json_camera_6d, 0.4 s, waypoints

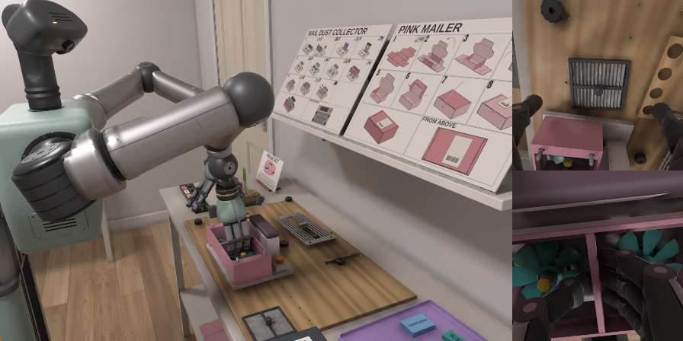R -55 206 1095, 13 94 32, 36 26 -90, 4, tips 0 -12 145, 23 8 147, 0 9 147, -23 10 147. L -108 104 1276, 8 96 25, 89 -18 42, 110, tips 0 65 145, 23 -102 129, 0 -63 147, -23 -100 132. Base. Camera 614, -4 -95 -32
{"right": {"position": [-0.055, 0.206, 1.095], "rotation": [0.924, -0.229, 0.305, 0.360, 0.258, -0.897], "gripper": 0.004, "thumb": [0.000, -0.012, 0.145], "index": [0.023, 0.008, 0.147], "middle": [0.000, 0.009, 0.147], "ring": [-0.023, 0.010, 0.147]}, "left": {"position": [-0.108, 0.104, 1.276], "rotation": [-0.452, -0.191, 0.871, 0.889, -0.184, 0.420], "gripper": 0.110, "thumb": [0.000, 0.065, 0.145], "index": [0.023, -0.102, 0.129], "middle": [0.000, -0.063, 0.147], "ring": [-0.023, -0.100, 0.132]}, "base": [0.000, 0.000, 0.000]}

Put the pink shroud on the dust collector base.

{"right": {"position": [-0.056, 0.193, 1.090], "rotation": [0.924, -0.230, 0.305, 0.360, 0.256, -0.897], "gripper": 0.024, "thumb": [0.000, -0.025, 0.144], "index": [0.023, 0.021, 0.146], "middle": [0.000, 0.022, 0.146], "ring": [-0.023, 0.020, 0.146]}, "left": {"position": [-0.094, 0.152, 1.266], "rotation": [-0.492, -0.255, 0.832, 0.869, -0.200, 0.452], "gripper": 0.085, "thumb": [0.000, 0.054, 0.145], "index": [0.023, -0.102, 0.129], "middle": [0.000, -0.046, 0.147], "ring": [-0.023, -0.102, 0.129]}, "base": [0.000, 0.000, 0.000]}
